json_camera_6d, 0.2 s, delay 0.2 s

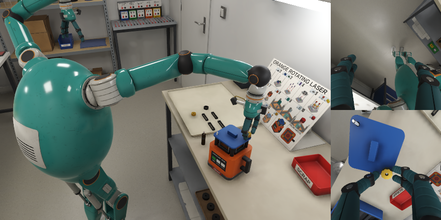R 312 86 916, 4 83 55, 58 -47 67, 27, tips 0 -23 146, 12 22 147, -12 22 146. L -497 -394 1314, 3 83 55, 82 29 -49, 126, tips 0 75 145, 12 -74 147, -12 -74 147. Base. Camera 772, -3 -83 -55
{"right": {"position": [0.312, 0.086, 0.916], "rotation": [-0.814, -0.294, 0.501, 0.580, -0.466, 0.668], "gripper": 0.027, "thumb": [0.000, -0.023, 0.146], "index": [0.012, 0.022, 0.147], "middle": [-0.012, 0.022, 0.146]}, "left": {"position": [-0.497, -0.394, 1.314], "rotation": [0.572, -0.469, 0.673, 0.820, 0.293, -0.492], "gripper": 0.126, "thumb": [0.000, 0.075, 0.145], "index": [0.012, -0.074, 0.147], "middle": [-0.012, -0.074, 0.147]}, "base": [0.000, 0.000, 0.000]}

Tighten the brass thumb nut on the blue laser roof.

{"right": {"position": [0.313, 0.086, 0.915], "rotation": [-0.962, 0.176, -0.208, -0.270, -0.521, 0.810], "gripper": 0.027, "thumb": [0.000, -0.022, 0.146], "index": [0.012, 0.022, 0.146], "middle": [-0.012, 0.022, 0.146]}, "left": {"position": [-0.497, -0.394, 1.314], "rotation": [0.571, -0.469, 0.673, 0.820, 0.292, -0.492], "gripper": 0.126, "thumb": [0.000, 0.075, 0.145], "index": [0.012, -0.074, 0.147], "middle": [-0.012, -0.074, 0.147]}, "base": [0.000, 0.000, 0.000]}
